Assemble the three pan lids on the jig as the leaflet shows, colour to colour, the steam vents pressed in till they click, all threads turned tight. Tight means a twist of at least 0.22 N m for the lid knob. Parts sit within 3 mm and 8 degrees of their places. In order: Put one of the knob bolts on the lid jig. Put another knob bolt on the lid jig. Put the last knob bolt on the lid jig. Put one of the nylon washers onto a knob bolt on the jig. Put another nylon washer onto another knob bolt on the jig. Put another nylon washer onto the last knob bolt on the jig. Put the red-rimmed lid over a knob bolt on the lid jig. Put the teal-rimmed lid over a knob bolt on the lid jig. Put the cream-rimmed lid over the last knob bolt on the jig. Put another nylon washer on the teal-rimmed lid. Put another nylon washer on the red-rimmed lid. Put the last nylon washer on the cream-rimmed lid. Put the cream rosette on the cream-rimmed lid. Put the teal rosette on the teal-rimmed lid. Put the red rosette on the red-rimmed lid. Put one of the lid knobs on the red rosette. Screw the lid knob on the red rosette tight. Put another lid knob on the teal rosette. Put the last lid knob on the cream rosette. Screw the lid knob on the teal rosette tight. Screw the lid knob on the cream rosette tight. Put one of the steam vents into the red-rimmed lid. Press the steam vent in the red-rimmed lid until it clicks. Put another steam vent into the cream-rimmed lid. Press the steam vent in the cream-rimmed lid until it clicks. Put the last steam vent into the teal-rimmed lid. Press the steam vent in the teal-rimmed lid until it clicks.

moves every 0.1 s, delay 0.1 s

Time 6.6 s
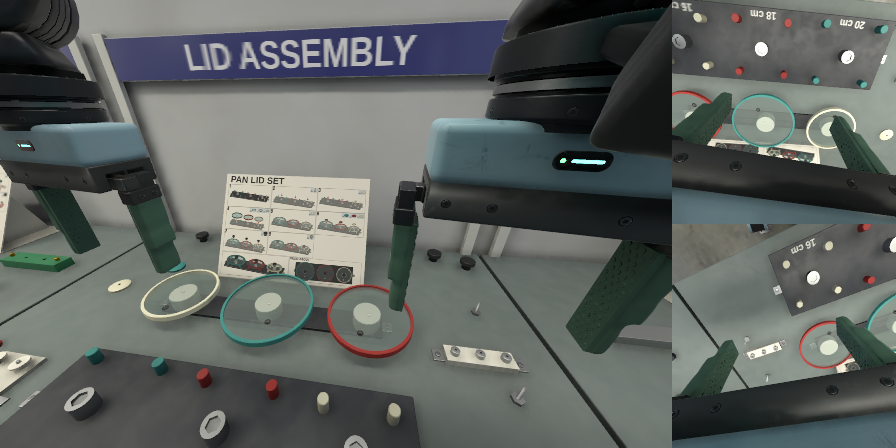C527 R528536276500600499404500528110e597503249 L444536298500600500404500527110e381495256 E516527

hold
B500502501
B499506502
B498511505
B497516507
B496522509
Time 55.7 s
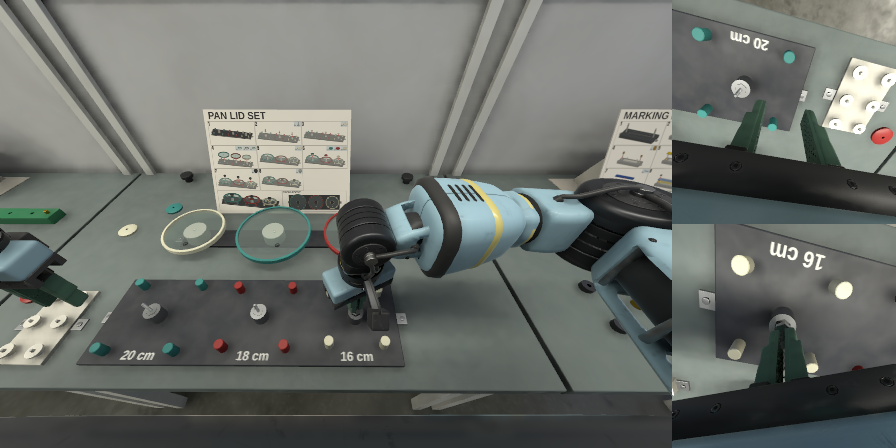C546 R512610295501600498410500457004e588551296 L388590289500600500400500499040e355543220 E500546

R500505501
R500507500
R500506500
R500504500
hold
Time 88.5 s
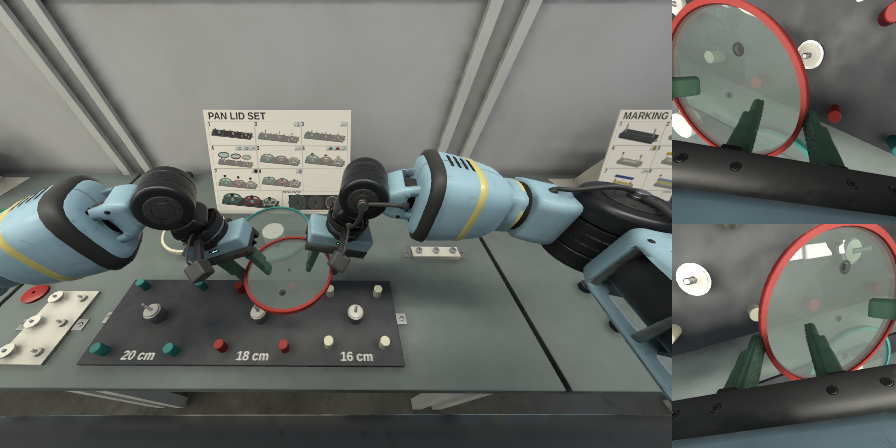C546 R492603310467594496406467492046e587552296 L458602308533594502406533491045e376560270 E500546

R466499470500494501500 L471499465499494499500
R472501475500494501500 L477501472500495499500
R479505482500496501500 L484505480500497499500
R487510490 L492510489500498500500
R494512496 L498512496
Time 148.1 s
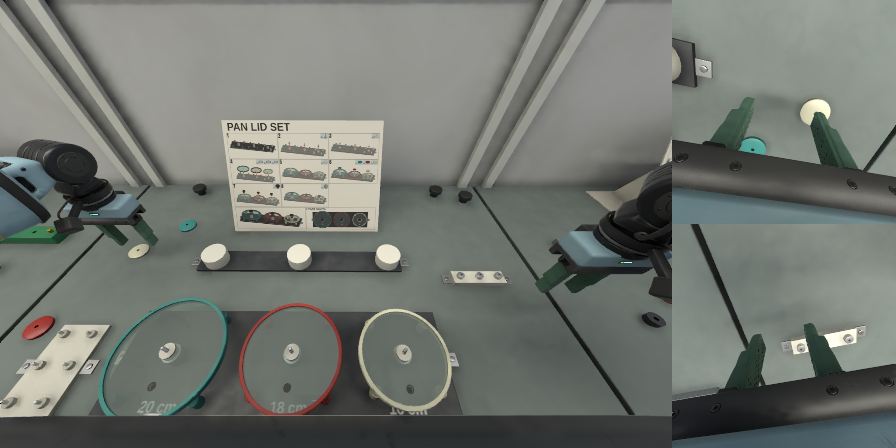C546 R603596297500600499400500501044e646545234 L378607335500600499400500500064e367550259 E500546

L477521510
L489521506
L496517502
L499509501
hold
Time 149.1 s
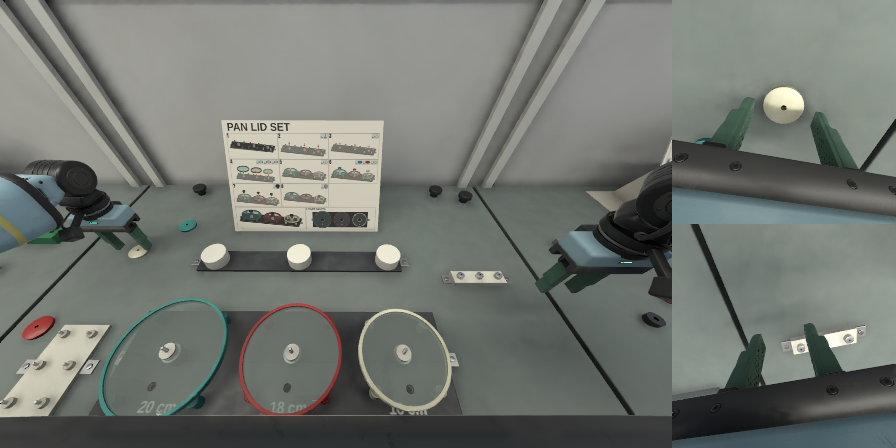C546 R603596297500600499400500501044e646545234 L366620340499600499400499500064e371554264 E500546

L500511500
L500506500
hold
hold
L500500500500500500460
L500500500500500500460
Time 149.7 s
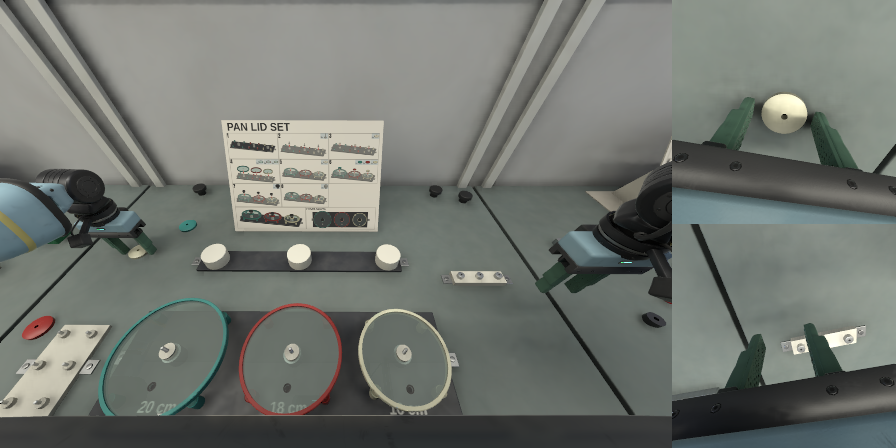C546 R603596297500600499400500501044e646545234 L366624340499600499400499500064e371556264 E500546

L500500500500500500460
L500500500500500500460
L500500500500500500490
L500500500500500500490
L500500500500500500490
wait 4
L500492500
L500484500
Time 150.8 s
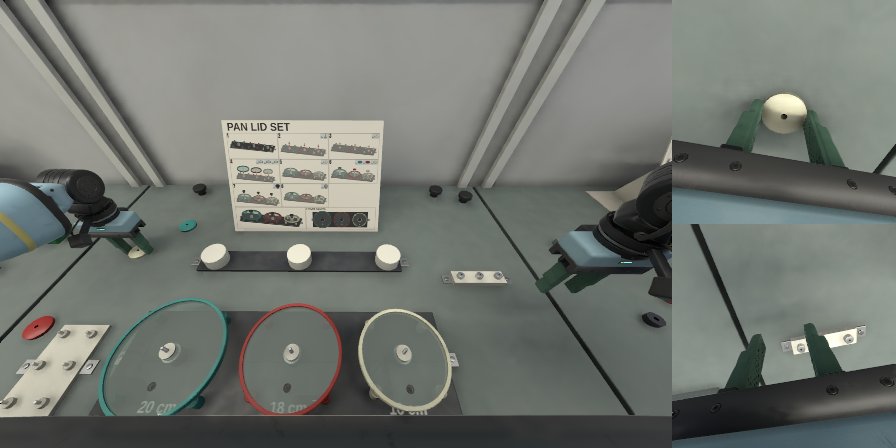C546 R603596297500600499400500501044e646545234 L366624340499600499400499500045e371556264 E500546

L501476499
L504471498e496486497
L519470493
L534474487
L544482482
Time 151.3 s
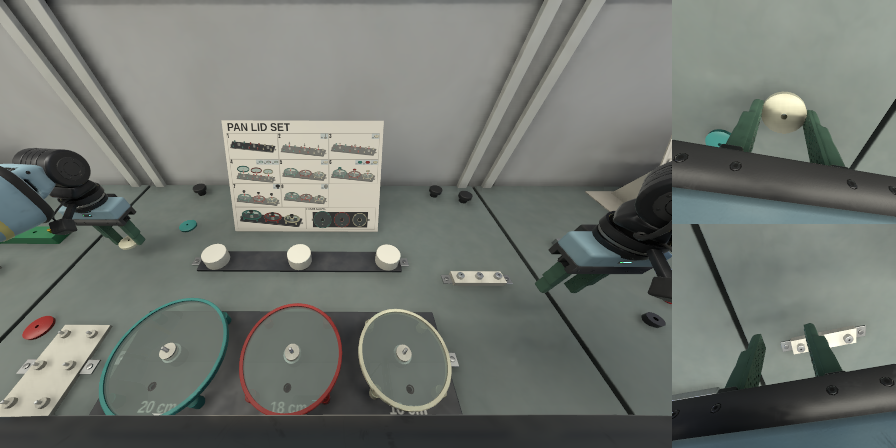C546 R603596297500600499400500501044e646545234 L370611338499600500400499500045e369551262 E500546

L548487481
L551491480
L551493480e499496499
L551493480
L552493480
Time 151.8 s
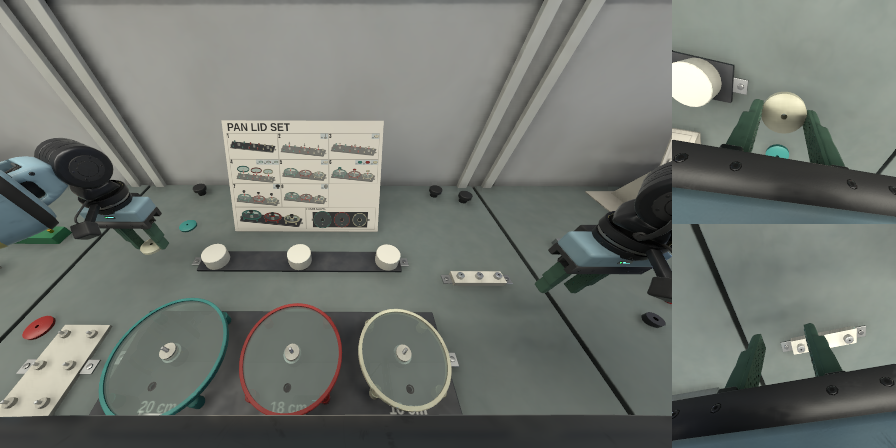C546 R603596297500600499400500501044e646545234 L396604328499600500400499500045e366549258 E500546

L553494480
L552495480
L551496480
L551496480e513499519
L551496480e516498522
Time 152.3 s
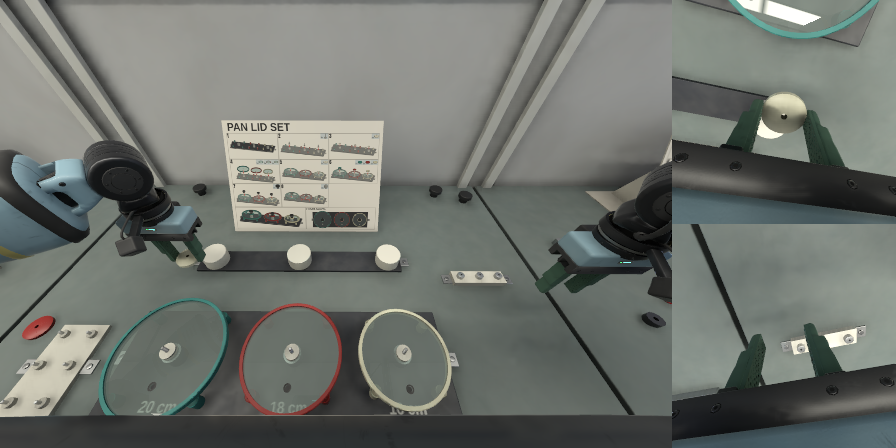C546 R603596297500600499400500501044e646545234 L424601318499600500400499500045e370550263 E500546

L551496480e520500524
L551498480e523502526
L551498480e526502527
L551499480e531503528
L551498481e535501528
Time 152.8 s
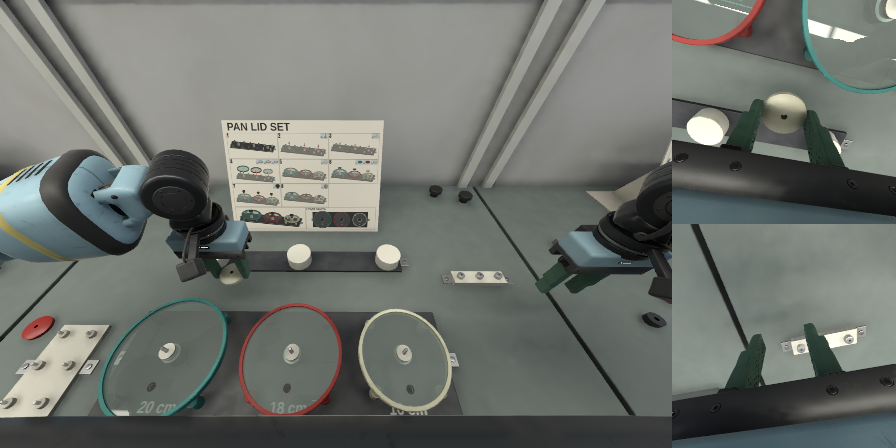C546 R603596297500600498400500501044e646545234 L452599307499600499400499500045e382550277 E500546

L551501480e537502527
L550501480
L550501480
L551502480
L551502480
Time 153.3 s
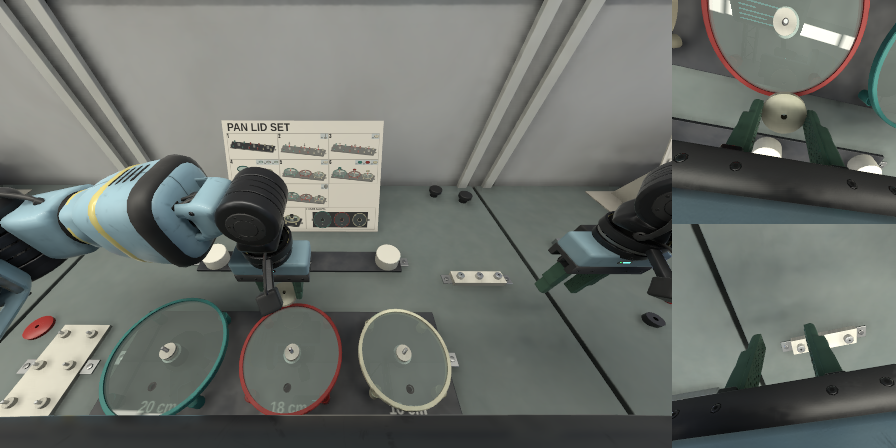C546 R603596297500600499400500501044e646545234 L480599296499600500400499500045e404551292 E500546

L551502480
L551503480e553500511
L551503480
L551502480
L550502480
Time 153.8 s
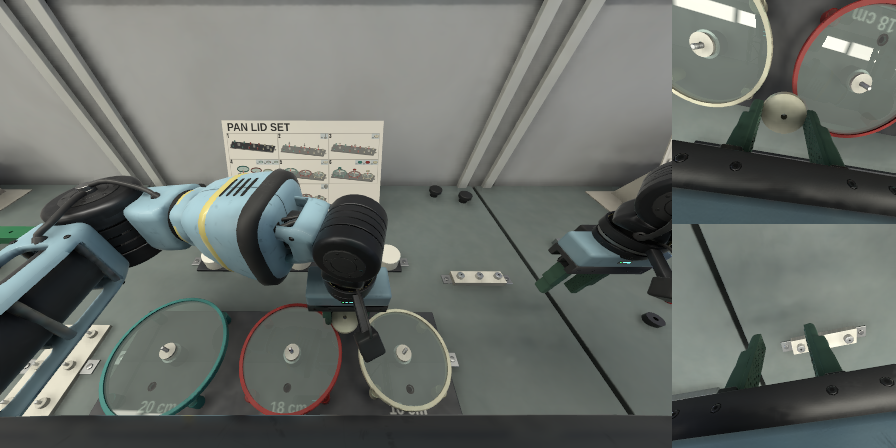C546 R603596297500600499400500501044e646545234 L508601285499600500400499500045e433552299 E500546

L546502482
L540503485
L526507490
L513511495
L504508498
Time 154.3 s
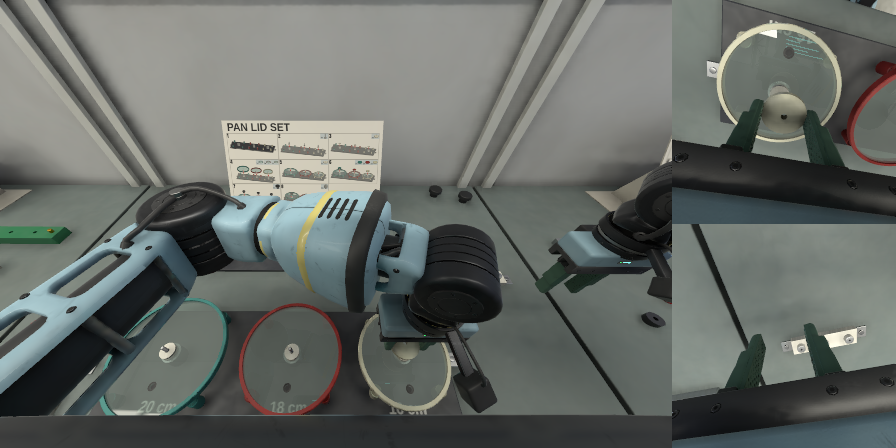C546 R603596297500600499400500501044e646545235 L530603277499600500400499500045e457554297 E500546

hold
hold
hold
L500503500
L500505500
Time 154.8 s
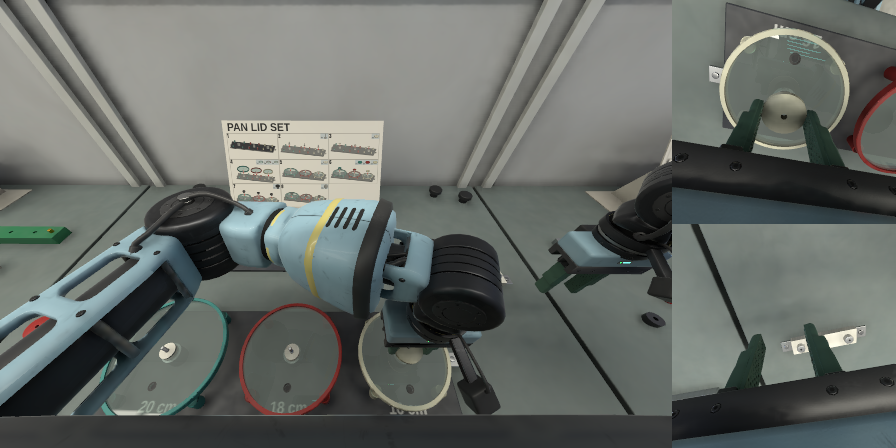C546 R603596297500600499400500501044e646545234 L532605276499600500400499500045e458555297 E500546

L500506500
L500506500
hold
L500501500
hold
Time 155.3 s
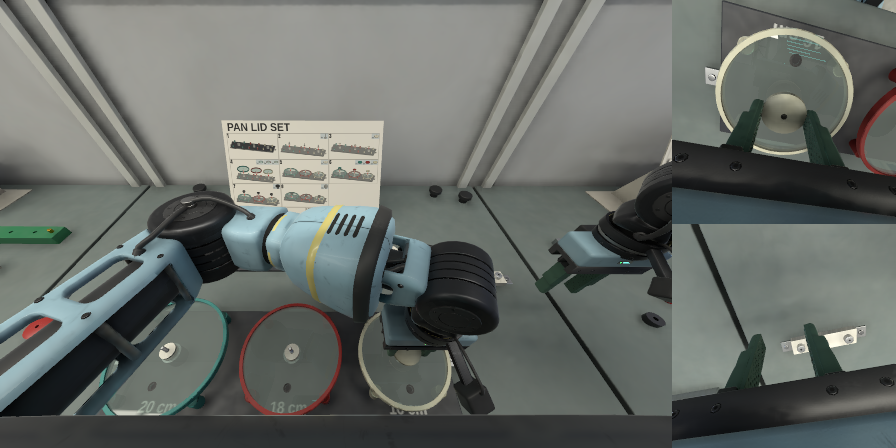C546 R603596297500600499400500501044e646545234 L532608276499600500400499500045e458556296 E500546

hold
L500504500
L500508500
L500509500
L500507500
L500504500
hold
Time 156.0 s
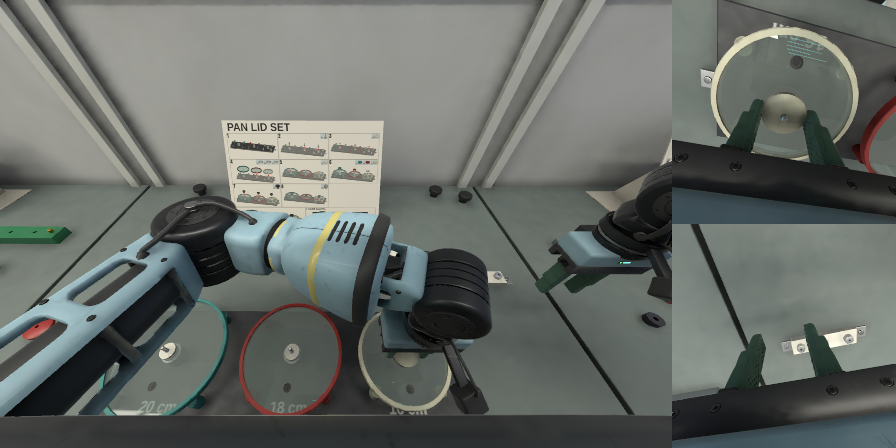C546 R603596297500600499400500501044e646545234 L532611276499600500400499500045e458558296 E500546

hold
L500500500500500500512
hold
hold
hold
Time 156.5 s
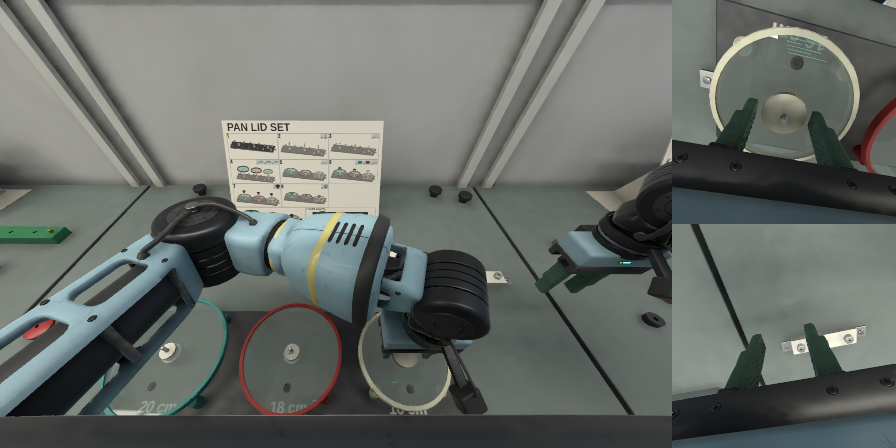C546 R603596297500600499400500501044e646545234 L532611276499600500400499500057e457558296 E500546

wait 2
L500487500e500490502
L497476502500500500507e497484503
L483476511e482486506
L467483521e464491507
L457491526e454496506
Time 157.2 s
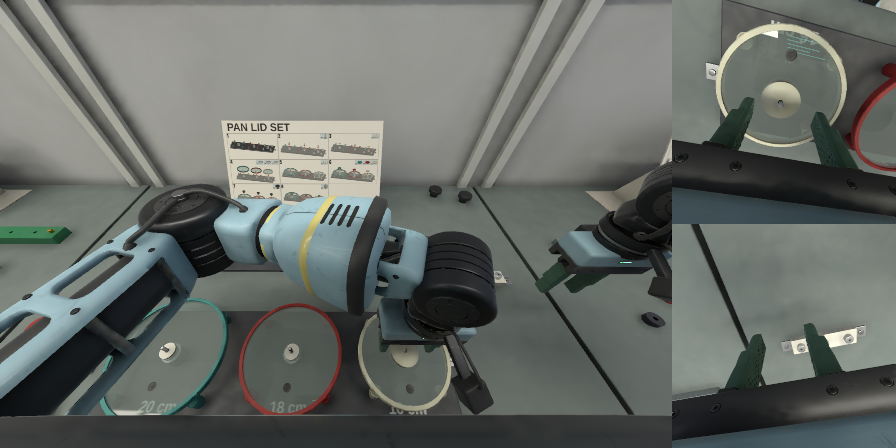C546 R603596297500600499400500501044e646545235 L528603278500600500400500500064e454553298 E500546

L455495528e451497503
L455498528e451499500
L456497528e452497497
L455498528e453497494
L454498529
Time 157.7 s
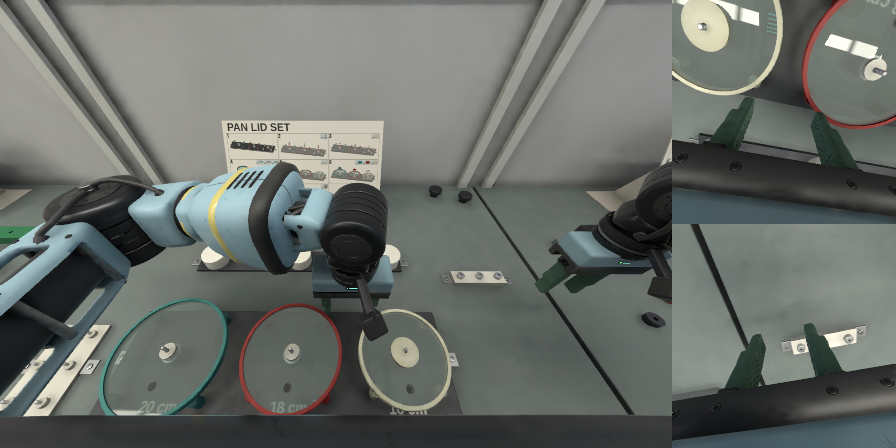C546 R603596297500600499400500501044e646545234 L505600293500600500400500500064e428552299 E500546

L454498529
L455498528
L455499528
L455499528
L455500528e468496484
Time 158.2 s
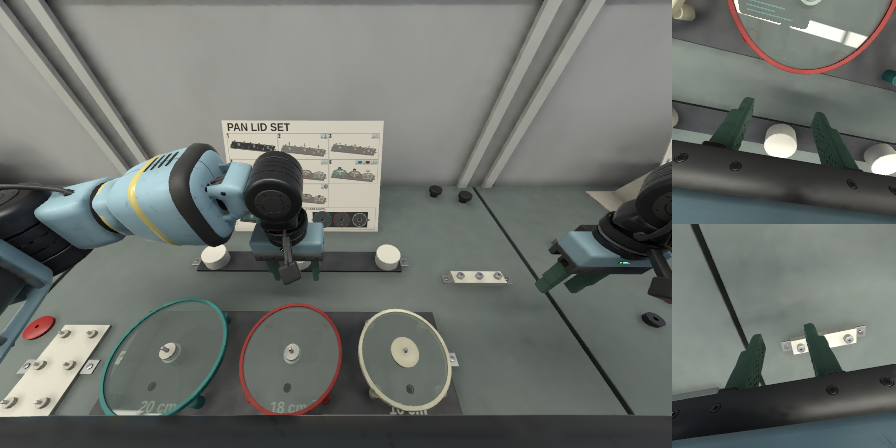C546 R603596297500600499400500501044e646545234 L479599308500600499400500500064e405551292 E500546

L455501529e471495484
L455501529
L455502528
L455503528
L455503528
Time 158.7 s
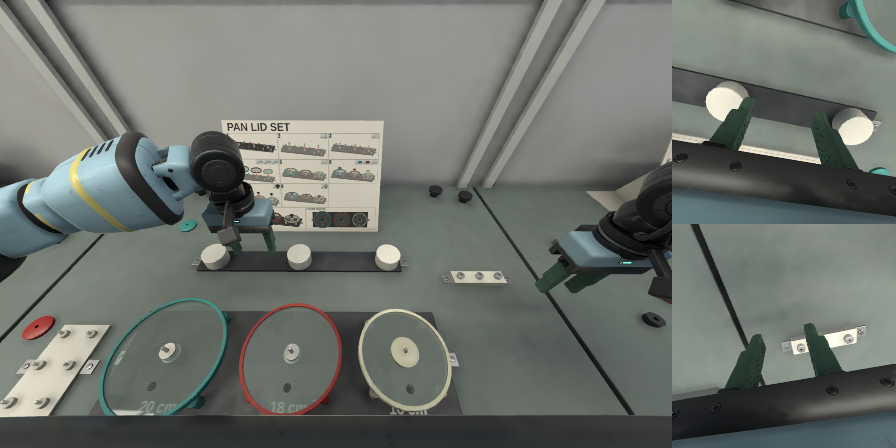C546 R603596297500600499400500501044e646545234 L454600324500600499400500500064e389550283 E500546

L454503529
L455504528e490497492
L455506528e493497494
L455506529
L455507528
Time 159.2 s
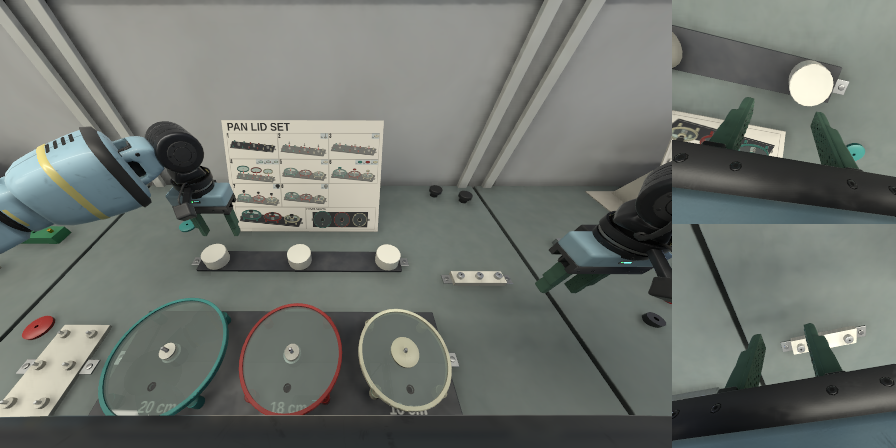C546 R603596297500600499400500501044e646545234 L429602339500600499400500500064e383549278 E500546

L455507528
L455508529
L457509528
L458509527
L461509526
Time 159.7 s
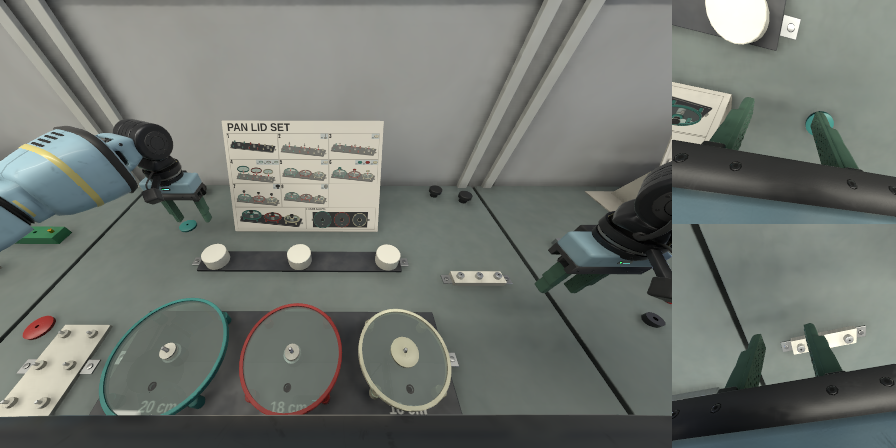C546 R603596297500600499400500501044e646545234 L404606354500600499400500500064e385551280 E500546

L468515521
L478521515
L488522509
L496519505
L500512502
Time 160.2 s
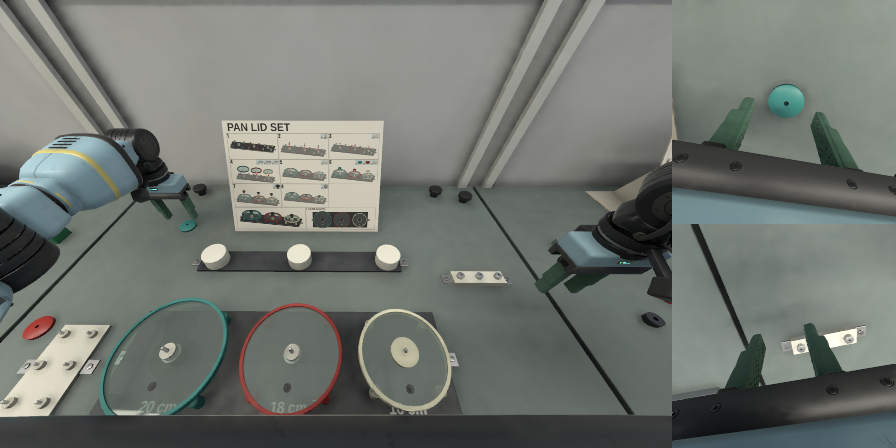C546 R603596297500600499400500501044e646545234 L389615363500600499400500500064e396554287 E500546

hold
L501500500
hold
hold
L499508501
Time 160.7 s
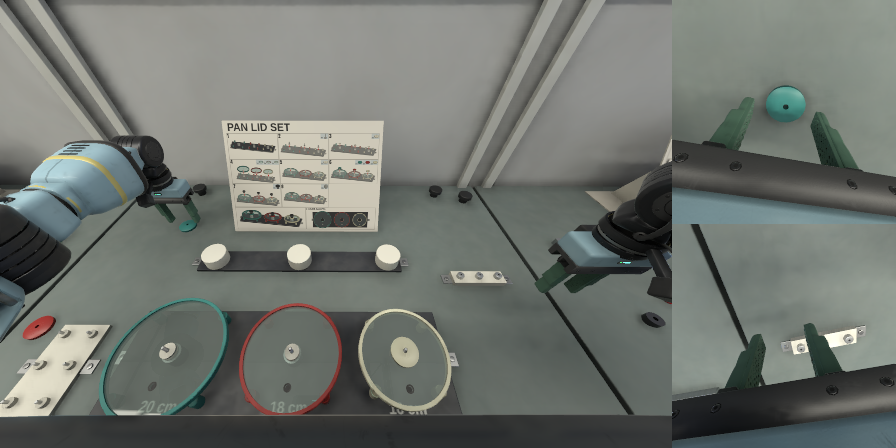C546 R603596297500600499400500501044e646545234 L389618364499600499400499500064e397555288 E500546

L498514501
L499515500
L499512500
hold
L500502500
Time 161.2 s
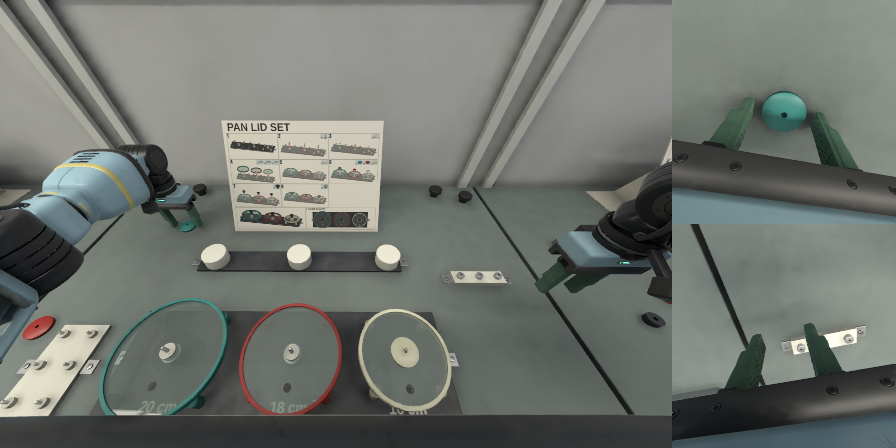C546 R603596297500600499400500501044e646545234 L388623364499600499400499500064e399558289 E500546

hold
L500500500500500500460
L500500500500500500460
L500500500500500500460
L500500500500500500460
L500500500500500500490
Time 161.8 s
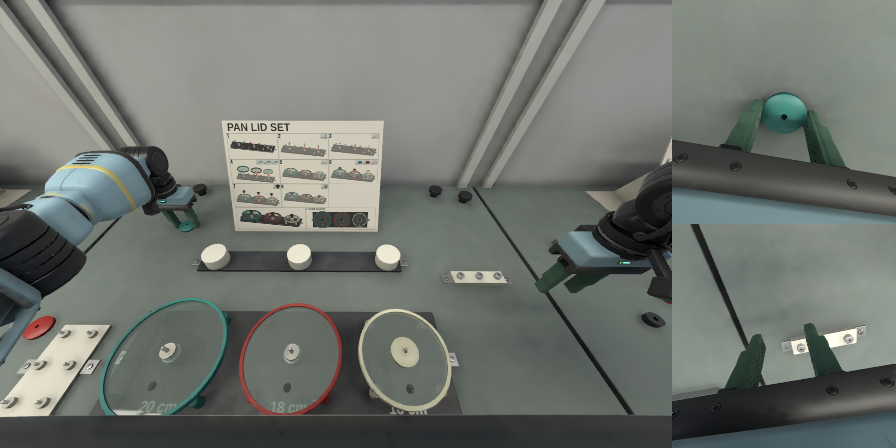C546 R603596297500600499400500501044e646545234 L388624364499600499400499500046e400558289 E500546

L500500500500500500490
L500500500500500500490
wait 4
L500492500
L500483500
L500476500e493485499
L500473500e493484499
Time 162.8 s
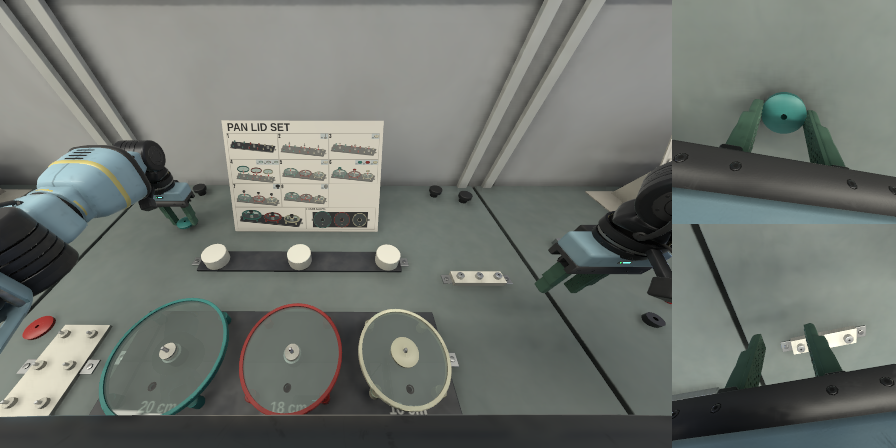C546 R603596297500600499400500501044e646545234 L388619364499600499400499500046e398557288 E500546

L500474500
L500480500
L500489500
hold
L500500500
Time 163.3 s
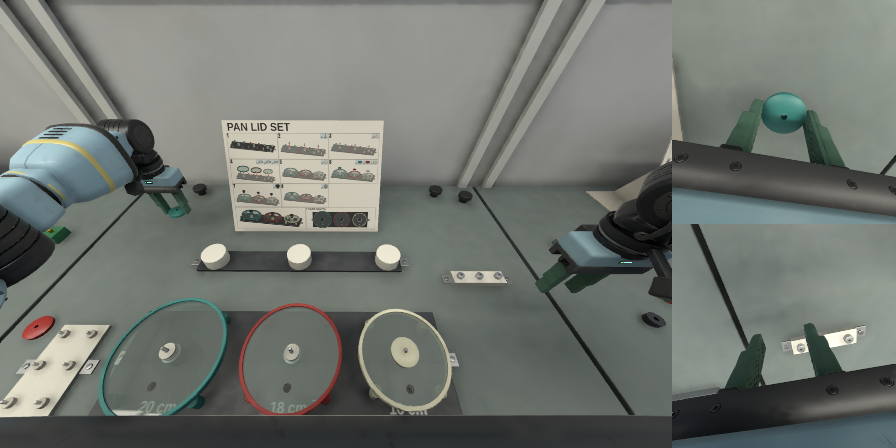C546 R603596297500600499400500501044e646545234 L388609364499600499400499500046e396550288 E500546

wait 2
B495495500
B487487500
B479479500
B475474500
B475474500
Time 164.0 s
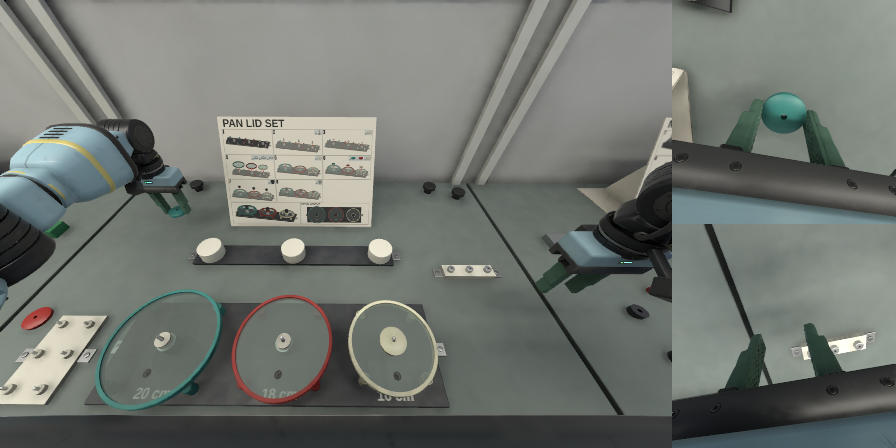C546 R603596297500600498400500501044e645545236 L388609364499600499400499500046e395550289 E500546

B479478500
B487486501
hold
L498502502
hold
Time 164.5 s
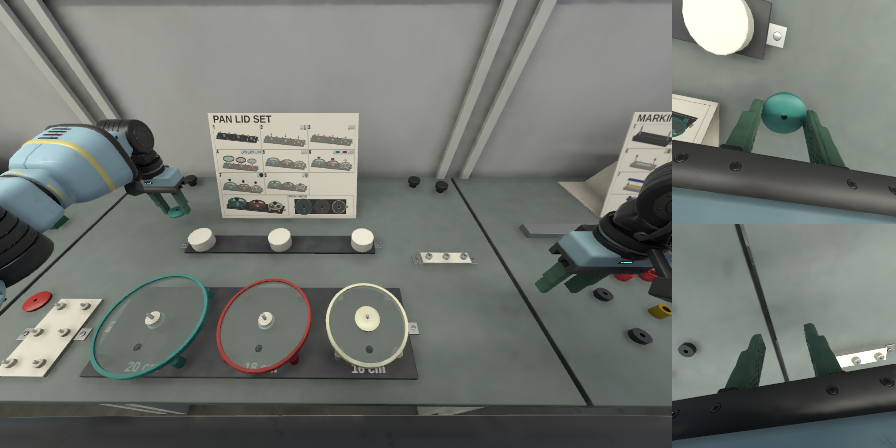C546 R603596297500600499400500500044e646545235 L388609364499600500400499500046e395550288 E500546

hold
hold
hold
hold
hold
